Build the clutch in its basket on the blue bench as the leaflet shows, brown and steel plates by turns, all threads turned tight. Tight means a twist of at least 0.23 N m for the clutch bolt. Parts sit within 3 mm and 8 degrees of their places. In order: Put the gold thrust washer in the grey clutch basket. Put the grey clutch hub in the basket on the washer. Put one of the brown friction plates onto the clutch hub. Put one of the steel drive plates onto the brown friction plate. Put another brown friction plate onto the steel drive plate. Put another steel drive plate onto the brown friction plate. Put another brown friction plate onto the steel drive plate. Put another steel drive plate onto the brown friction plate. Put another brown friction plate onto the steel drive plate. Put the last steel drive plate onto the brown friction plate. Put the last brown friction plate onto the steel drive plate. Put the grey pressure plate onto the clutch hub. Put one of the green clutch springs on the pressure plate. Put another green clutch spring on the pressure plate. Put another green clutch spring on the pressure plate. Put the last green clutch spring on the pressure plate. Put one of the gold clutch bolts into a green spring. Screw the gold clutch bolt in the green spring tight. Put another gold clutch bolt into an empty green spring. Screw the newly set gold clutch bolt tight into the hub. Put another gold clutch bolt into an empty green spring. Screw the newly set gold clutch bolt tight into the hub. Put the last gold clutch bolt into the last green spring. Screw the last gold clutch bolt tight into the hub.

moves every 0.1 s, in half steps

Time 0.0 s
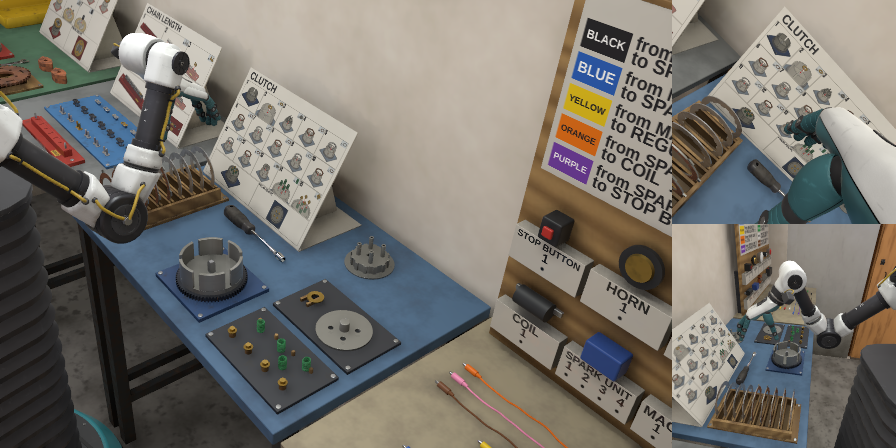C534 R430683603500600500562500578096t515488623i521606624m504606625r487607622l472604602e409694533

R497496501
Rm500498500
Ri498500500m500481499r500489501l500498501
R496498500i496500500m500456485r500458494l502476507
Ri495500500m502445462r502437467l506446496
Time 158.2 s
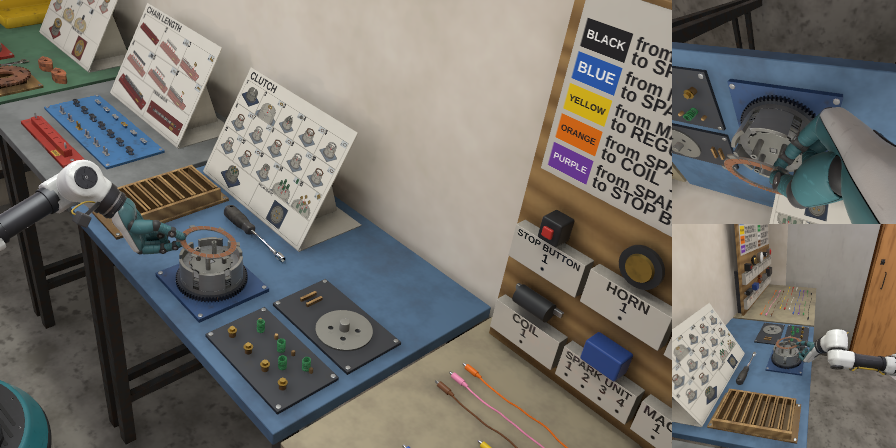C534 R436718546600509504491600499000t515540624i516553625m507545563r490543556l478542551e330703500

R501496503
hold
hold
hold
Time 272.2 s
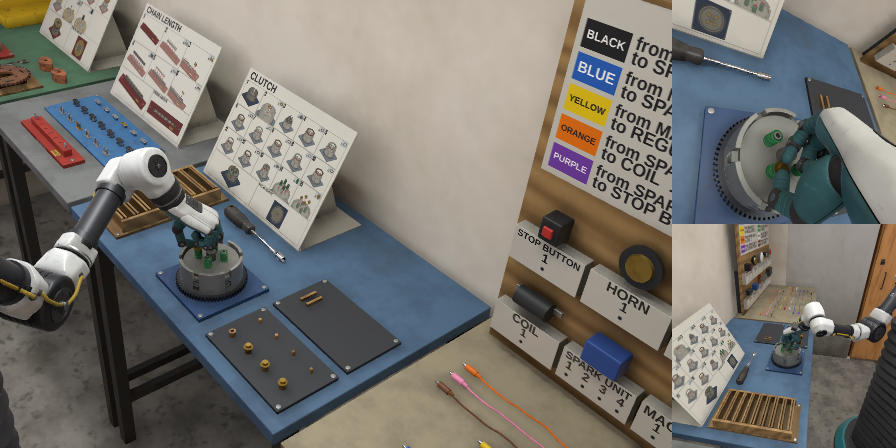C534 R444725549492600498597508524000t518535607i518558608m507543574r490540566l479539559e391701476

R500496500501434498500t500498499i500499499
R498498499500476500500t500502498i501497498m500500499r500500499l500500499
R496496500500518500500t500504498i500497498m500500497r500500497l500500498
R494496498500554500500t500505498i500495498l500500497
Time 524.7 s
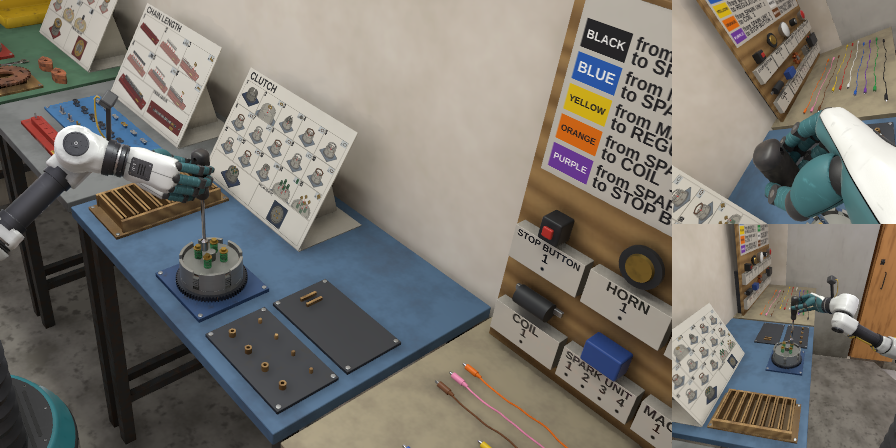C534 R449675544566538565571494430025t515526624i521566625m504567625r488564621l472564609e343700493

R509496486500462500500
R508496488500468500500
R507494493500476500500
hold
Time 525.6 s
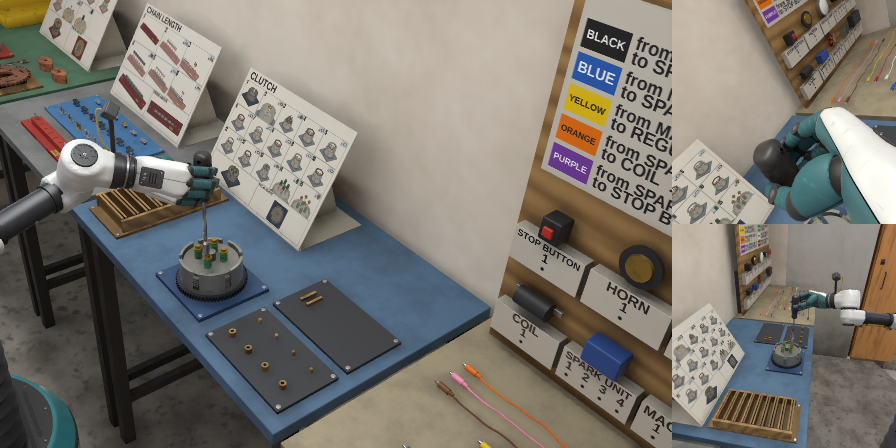C534 R450674542550539577585495447025t515526624i521566625m504567625r488564621l472564609e347677466

R501498503
R501498503
R501498503
hold
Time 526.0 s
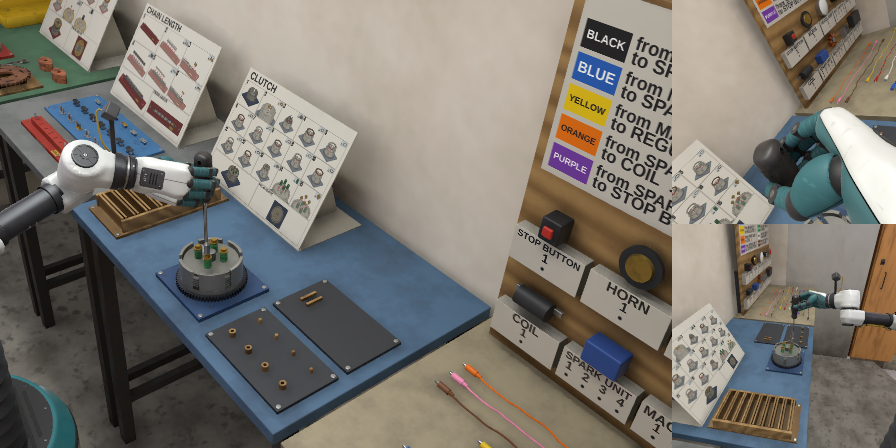C534 R450675542550539577585495447025t515526624i521566625m504567625r488564621l472564609e347678466

hold
hold
R500500504
R501504506
R502504504
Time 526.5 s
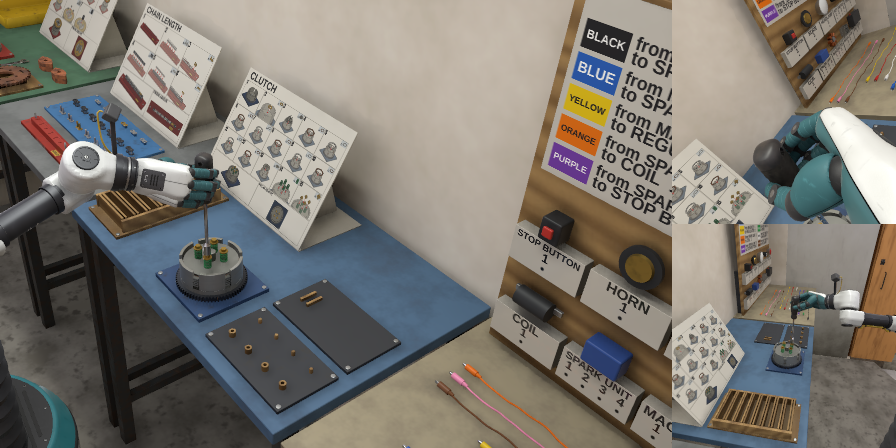C534 R450676542550539577585495447025t515526624i521566625m504567625r488564621l472564609e347679467

R501504503
R499504502
R498506503500502500500
R499506502500508500500
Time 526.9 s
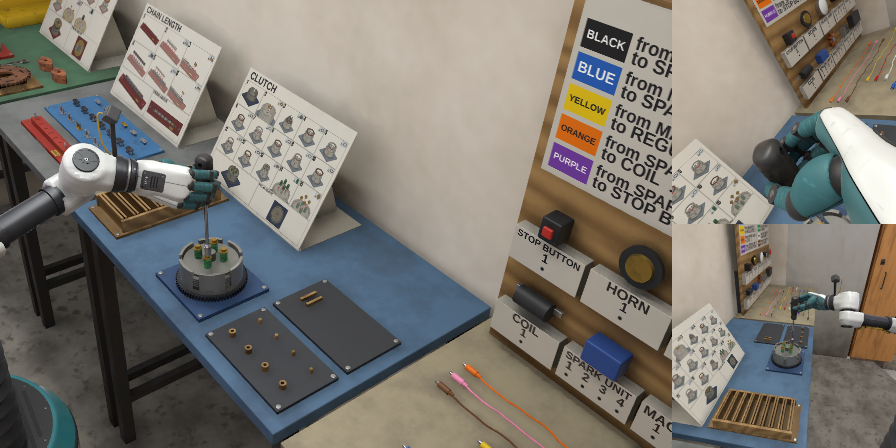C534 R450676542551538577584494446025t516526624i521566625m504567625r488564621l472564609e346681469

R499508502500516500500
R500506504500518500500
R498506506499518502500t498528490r500496499
R500506504499512502500
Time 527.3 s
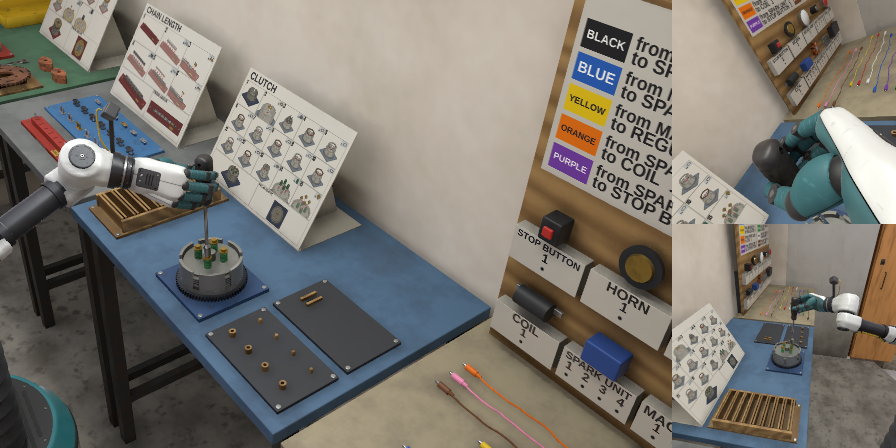C534 R450676543560538570577494437025t516526624i521566625m504567625r488564621l472564609e344691478

hold
hold
R500506500501510503500
R499504502501516503500
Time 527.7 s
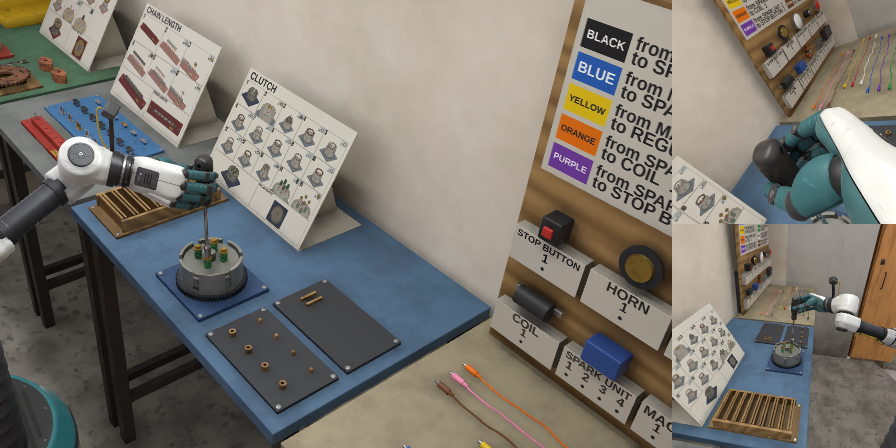C534 R450676542563538567574494433025t516526624i521566625m504567625r488564621l472564609e344693481

R498504506500520500500
R498506506500518500500
R498506506499512502500
hold
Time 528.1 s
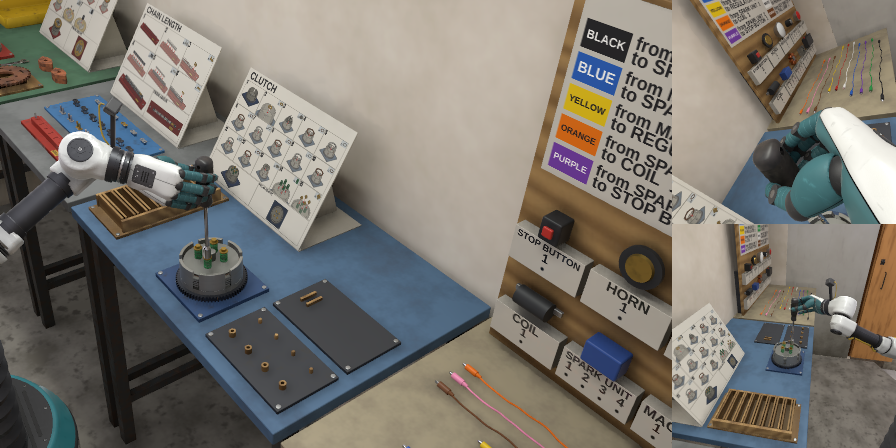C534 R450677543570539560567494426025t515526624i521566625m504567625r487564621l472564609e343700492

hold
hold
R499498502500512500500
R498498503500522500500
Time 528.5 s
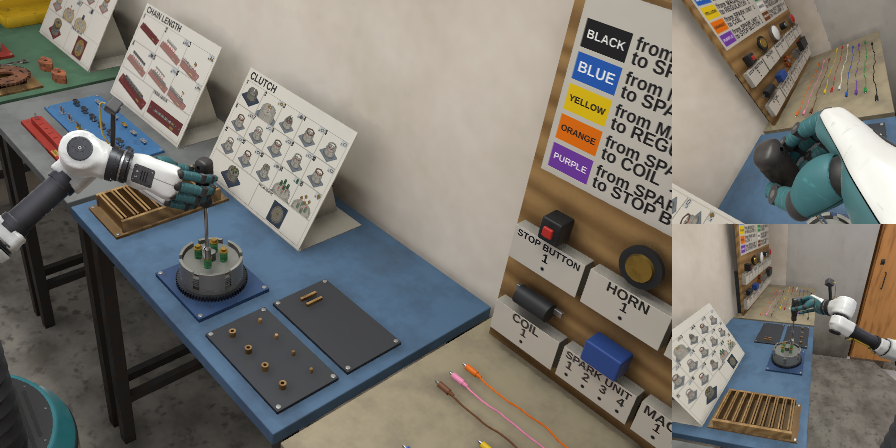C534 R451677542573539556563495422025t515526624i521566625m504567625r487564621l472564609e343701495

R496498507500528500500
R496498507500528500500
R497498508500528500500
R497498505500524500500
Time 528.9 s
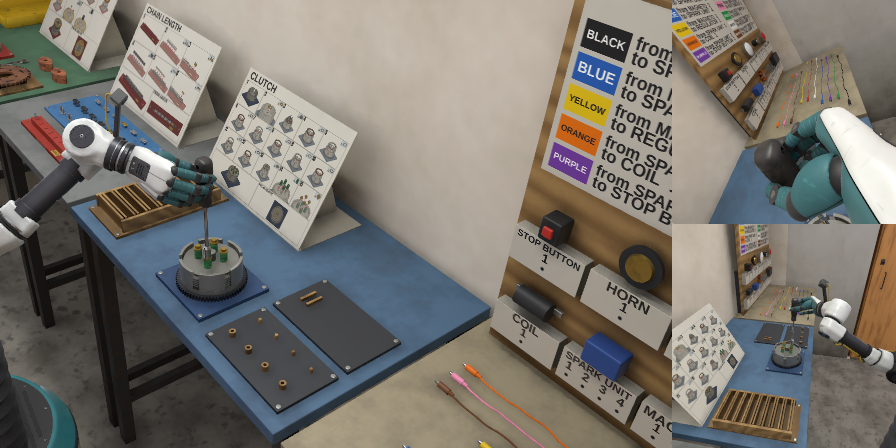C534 R450677543582539541547495412025t514527624i521566625m504568625r487565622l472564609e342707512

R498498503500516500500
Rt500527491r501494498
hold
hold
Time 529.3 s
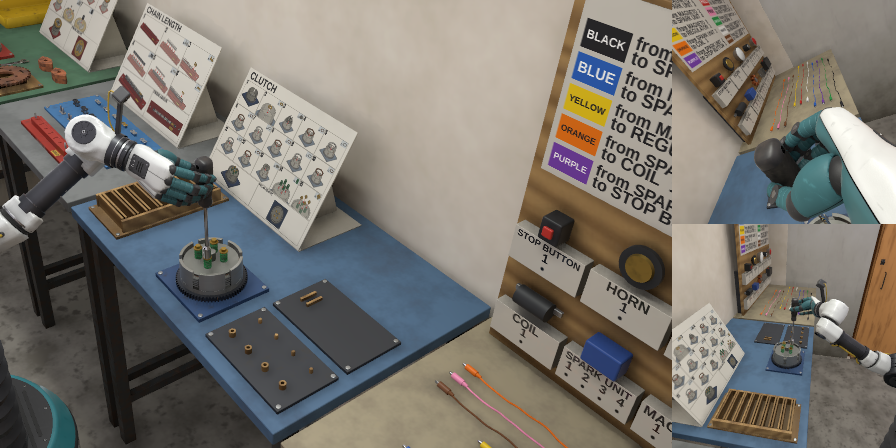C534 R450677543584539538543495410025t513527624i521566625m504568626r488566622l472564609e342707517

R497498501498512499500
R496498502498520499500
R498498503500516500500
Rt502525491
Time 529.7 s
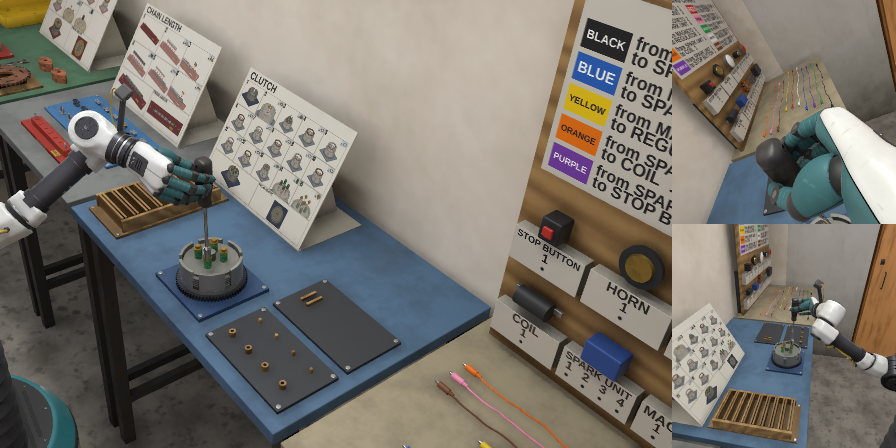C534 R450677543587539531536495407025t512528623i521566626m504569626r487567622l472564609e342707522

hold
hold
R498498499498496499500t503525492m501488494r501492497
R500496500498488499500
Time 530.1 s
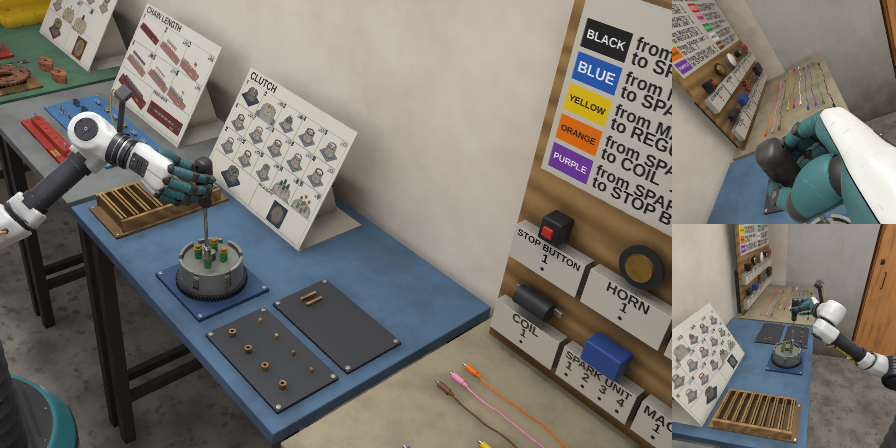C534 R450677542586539534538495408025t513528623i521566626m504568626r488566622l472564609e342707521

R498494499498486499500
R498492499500486500500
R498492499500488500500t503526492m500489495r501495498
R497490501498490499500
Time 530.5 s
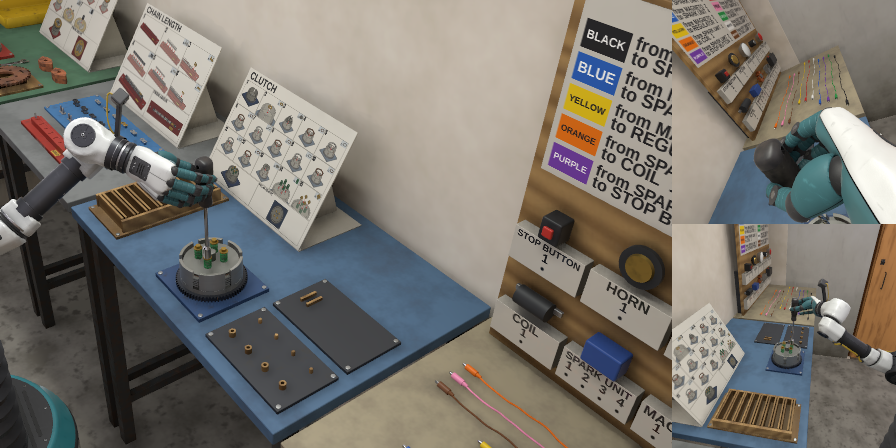C534 R451677542582539542548495412025t514526624i521565625m504567625r488565621l472564609e342707513

R497490501498490499500
R497488501499488497500
R496488500501488498500
R496490500500488500500t502528491m500491497r500497499
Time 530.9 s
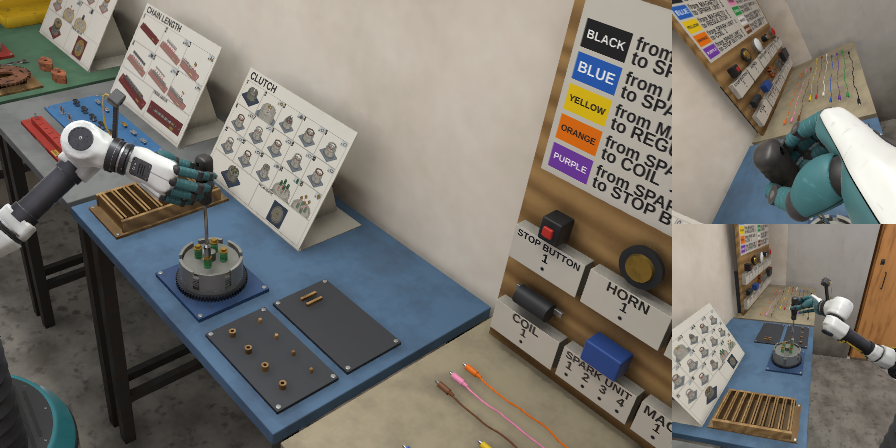C534 R451676542578538549555495417025t515526624i521565625m504567624r488564620l472564609e343705507

R498494499500488500500
R500494500500490500500
R499496502500494500500
hold
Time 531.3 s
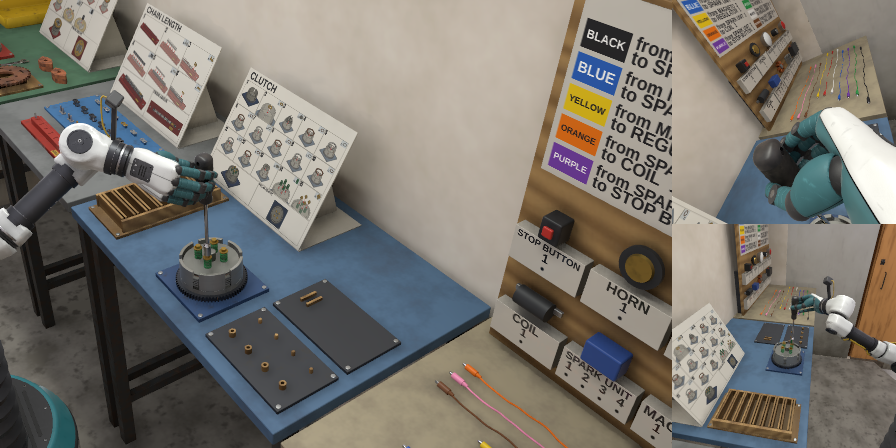C534 R451676542575538554560495420025t515526624i521565625m504567625r488564620l472564609e343703501

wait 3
R497496501
hold
R496496502
R496496502
hold
hold
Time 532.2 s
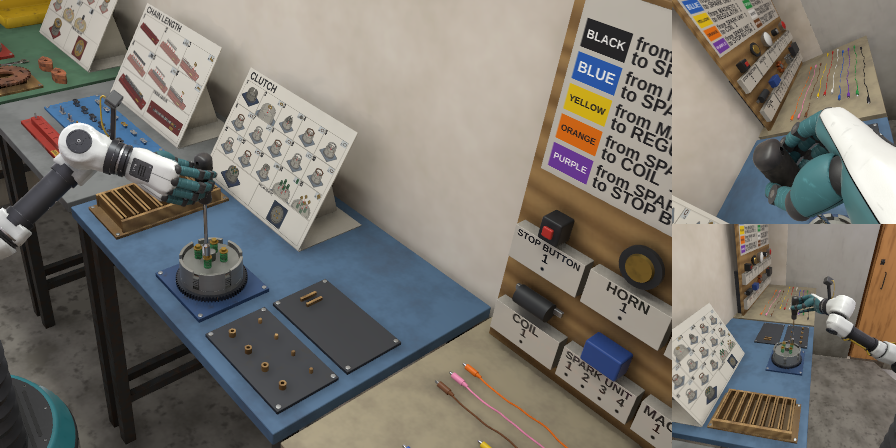C534 R450676542575538554560495420025t515526624i521565625m504567625r488564620l472564609e343703501

R498492506499494502500
R500488512497486501500
R501488524498478499500
R502494537500474500500
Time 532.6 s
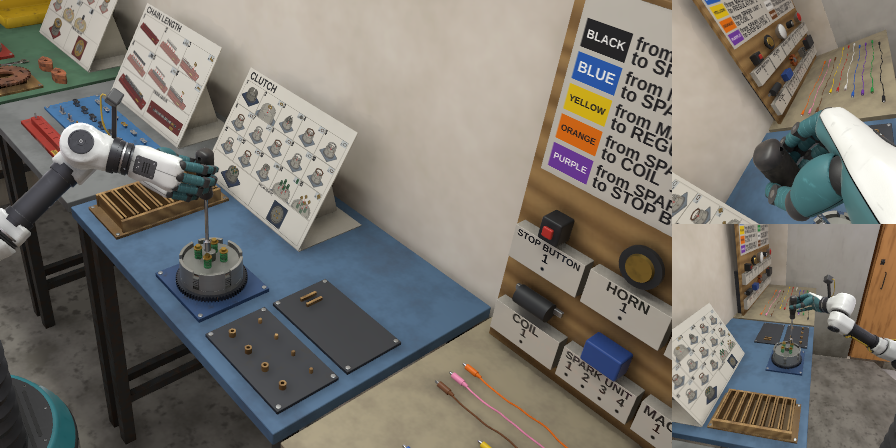C534 R451675546568539562569494428025t515526624i521565625m504567625r488564620l472564609e344702498

R503496544500472500500
R503496547498472499500
R502494537498476499500
R502494527501482498500
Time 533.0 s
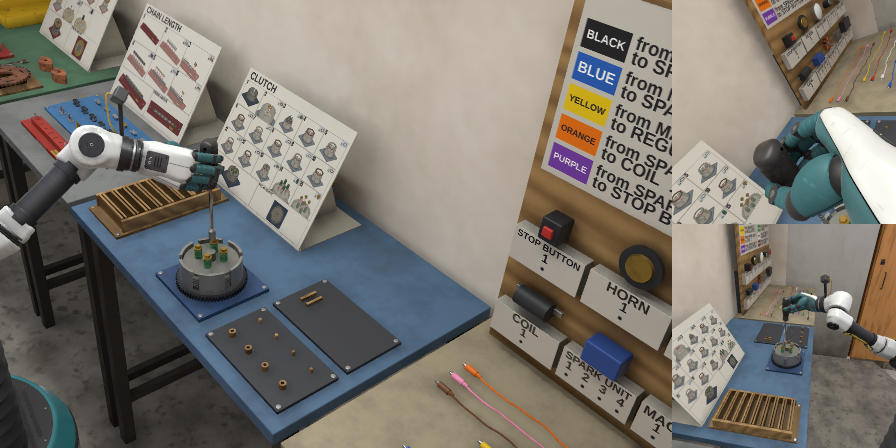C534 R451674555556539573581494441025t515526624i521565625m504567625r488564620l472564609e346701498

R499496513
R498498506500496500500
hold
R497496501
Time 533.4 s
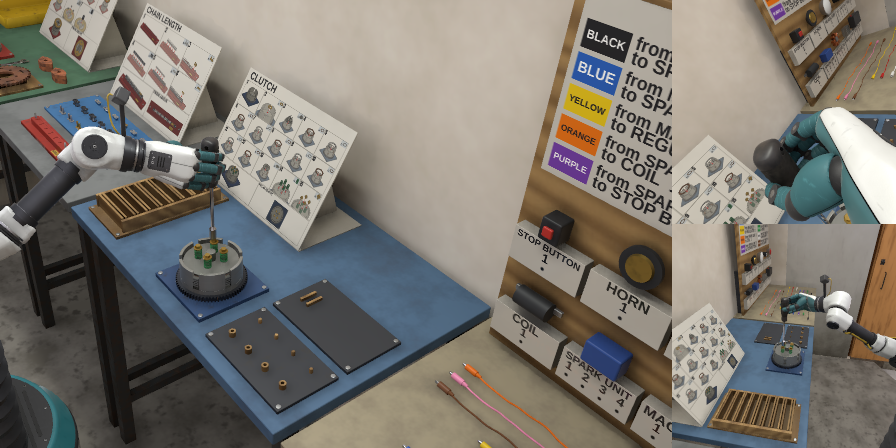C534 R451674556554539575583494444025t515526624i521565625m504567625r488564620l472564609e347701498

hold
R499500502
R501502506
Rt502528490r500498500
R498498503
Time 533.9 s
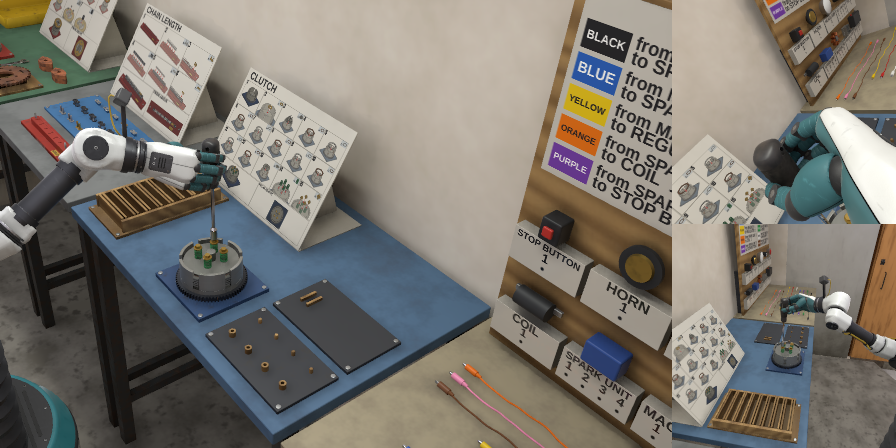C534 R452675556554539575582494444025t515526624i521565625m504567625r488565621l472564609e347701499

hold
hold
R497496501
R496498500500502500500
R496500500
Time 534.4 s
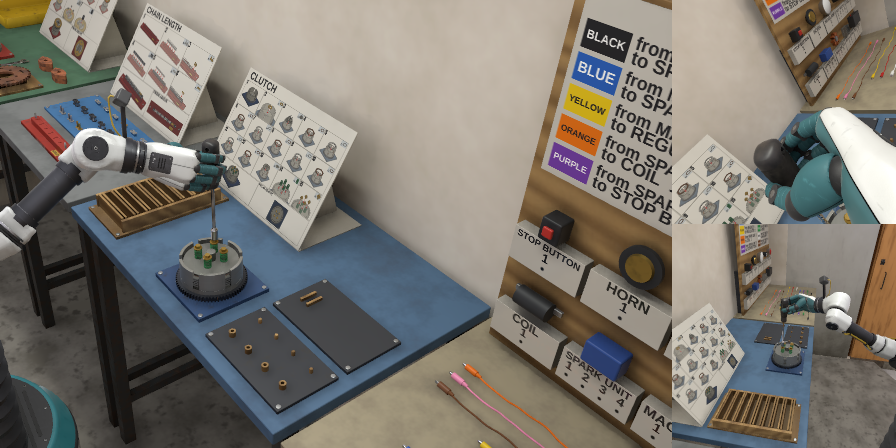C534 R452675556554539574582494443025t515526624i521565625m504567625r488565621l472564609e346701499

R497504501
R499504502
R499506502
R498506503500508500500
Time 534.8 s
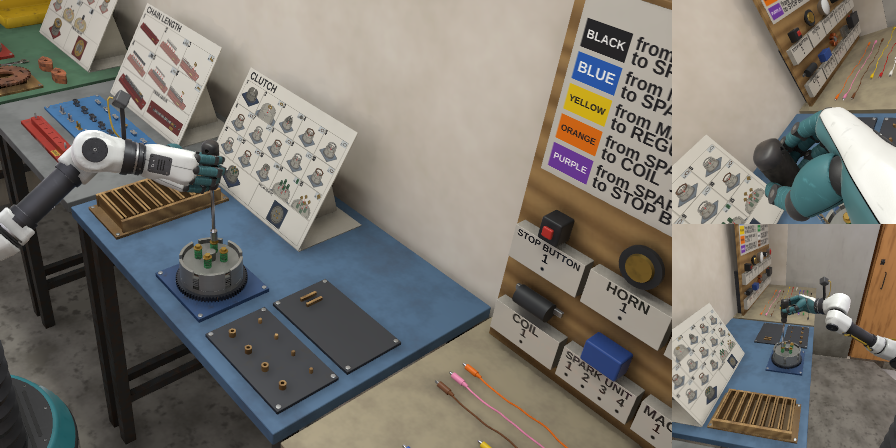C534 R451676556555539574582493443025t515527624i521565625m504567625r488565621l472564609e346701499

R498508503499516502500
R498506503499520502500
R498506503499518502500
R500506504499512502500
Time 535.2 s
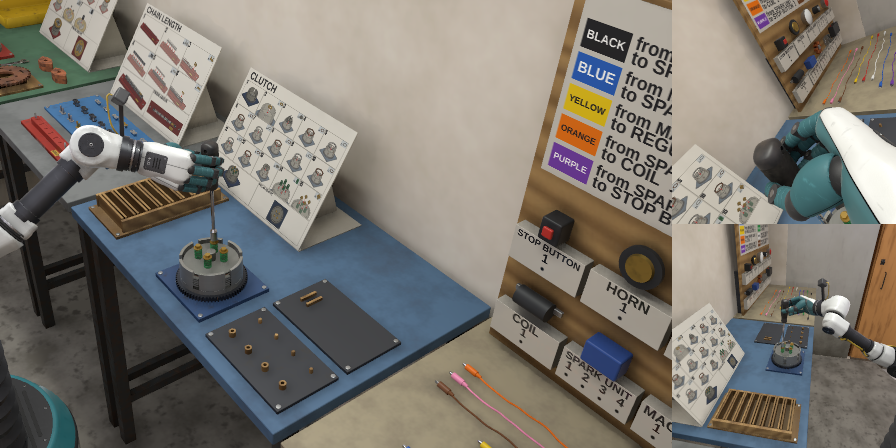C534 R451676556563539567575493434025t516527624i521565625m504567625r488565621l472564609e344705508

hold
hold
Rt500528490i499484494r500497499
hold
R499504502
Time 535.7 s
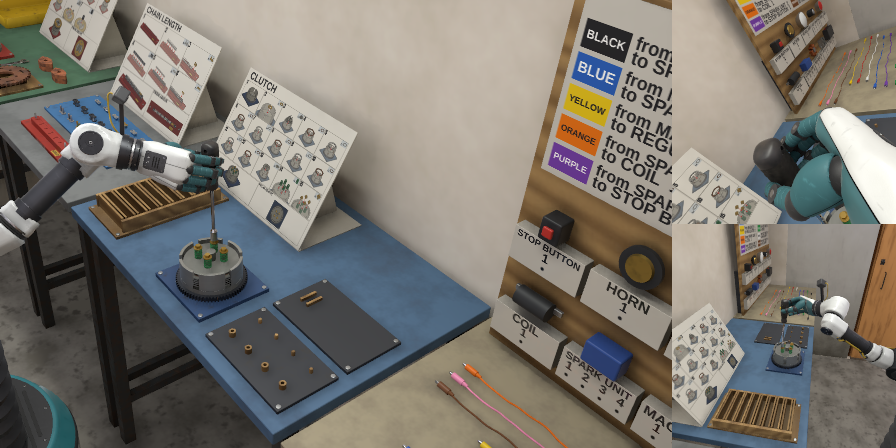C534 R451677556564539566573493432025t516527624i521566625m504567625r488564621l472564609e344705509

R499504502500508500500
R498504503500516500500
R498504506501520503500
R498504506501518503500
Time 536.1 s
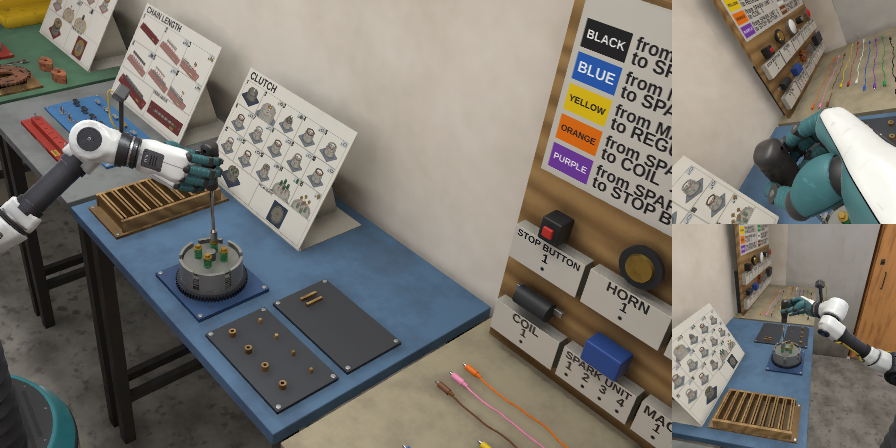C534 R451677556570538560567493426025t516527624i521566625m504567625r488564621l472564609e343707516

R498504503499512502500
hold
hold
hold
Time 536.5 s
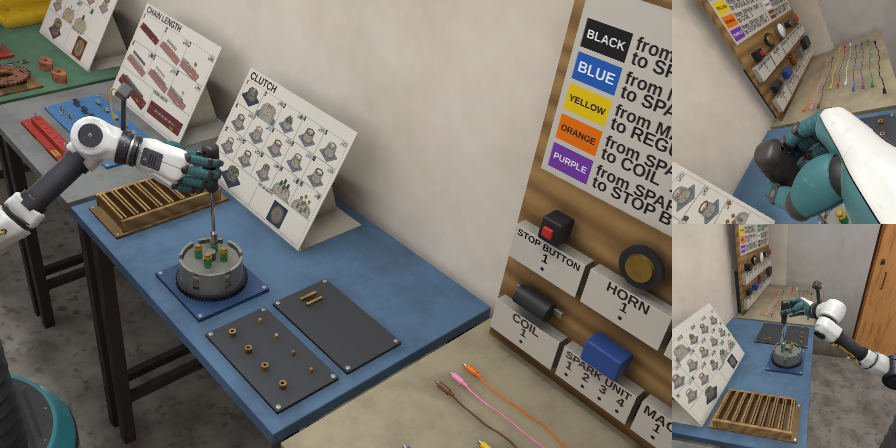C534 R452678556573539556563493423025t515527624i521565625m504567625r487565621l472564609e342707520

R496498502500512500500
R498498503500522500500
R497498508500526500500
R498498506500526500500
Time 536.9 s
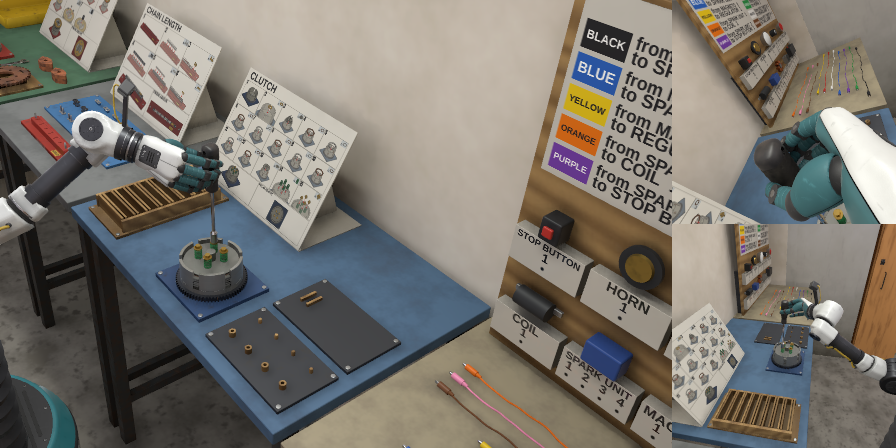C534 R452678556579539547553494416025t515527624i521565625m504567625r487565621l472564609e341708528

R497498505500528500500
R496498502500526500500
R496498502500516500500
hold
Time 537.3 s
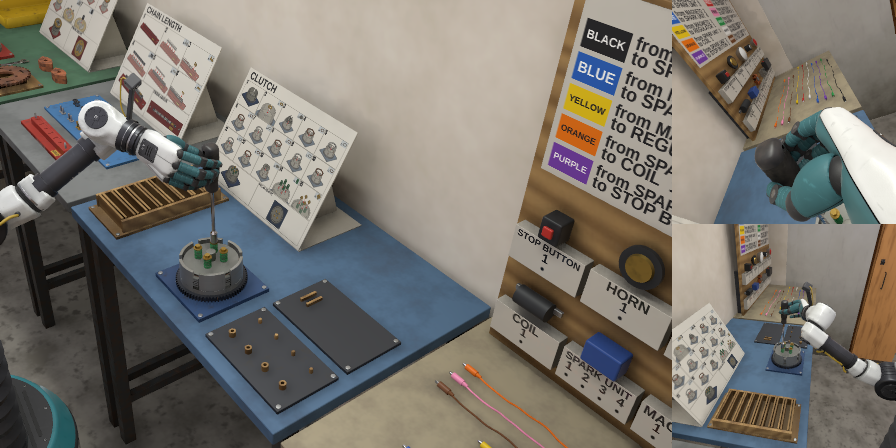C534 R452677556586539533539494408025t514527624i521566625m504568626r487566621l472564609e341707537

Rt502527491m501489495r501496499
hold
R497498501498504499500
R498498503498512499500
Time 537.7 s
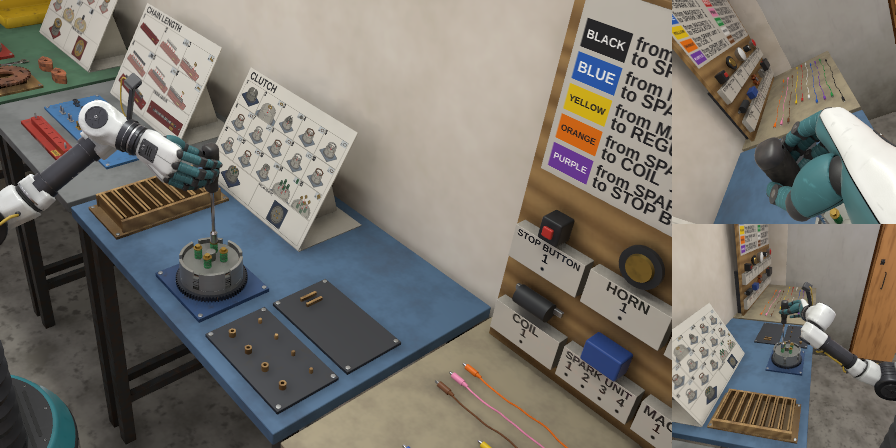C534 R452678556586539533538494408025t514527624i521566625m505568625r488566621l472564609e341707537

R498496503500518500500
R498496503500514500500
hold
hold
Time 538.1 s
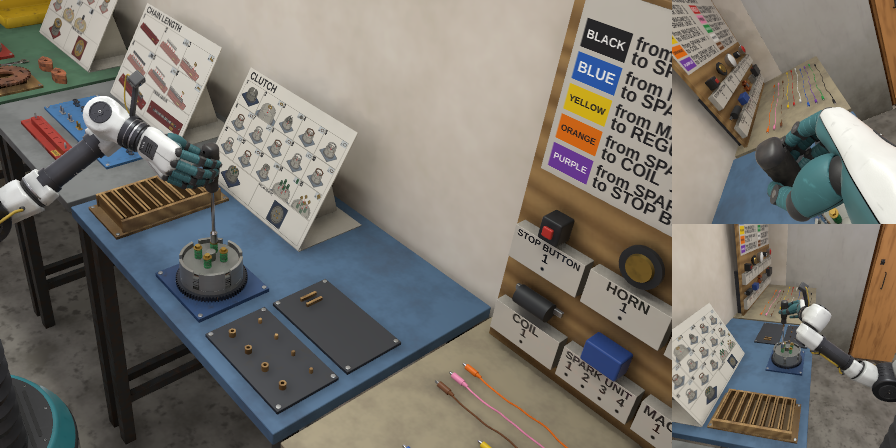C534 R452677556588539527531494405025t513528623i521566625m505569626r488567622l472564609e342706540

Rt504525492m500488495r501494498
hold
R497498498498496499500
R497496498498490499500
R498494496500488500500
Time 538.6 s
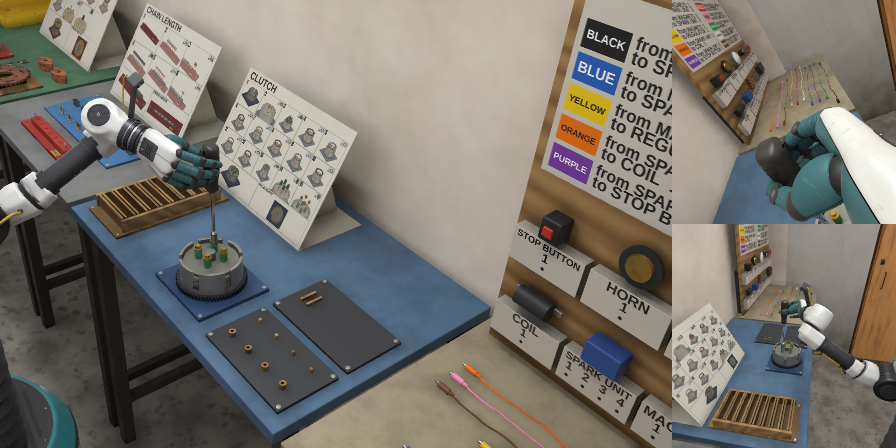C534 R452678556587539531536494407025t514528624i522566625m505568626r488566621l472564609e341706538

R498492499500488500500
R498492499498488499500
R497490501499488497500t503527491r500496499
R496490500501490498500
